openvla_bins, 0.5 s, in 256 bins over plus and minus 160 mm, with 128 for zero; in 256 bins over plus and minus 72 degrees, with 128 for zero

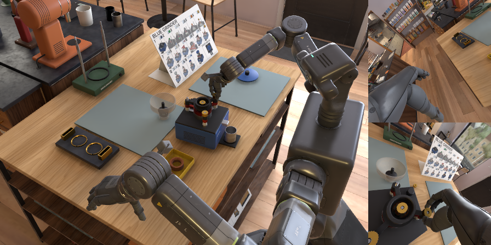R 137 -119 1532, 2 74 67, -30 -64 71, 16, tips 17 31 124, 24 63 125, 6 61 124, -10 43 56, -22 42 51. L -153 205 865, 2 73 68, 90 29 -34, 96, tips 15 12 123, 21 -106 124, 4 -106 125, -13 -107 122, -28 -104 102. Base. Camera 1142, -2 -73 -68

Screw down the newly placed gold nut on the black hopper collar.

128 128 128 131 205 200 4 128 128 128 128 128 128 128 129 128 128 128 128 128 128 128 128 128 128 128 128 128 255 128 128 128 128 128 128 128 128 128 128 128 128 128 128 128 128 128 128
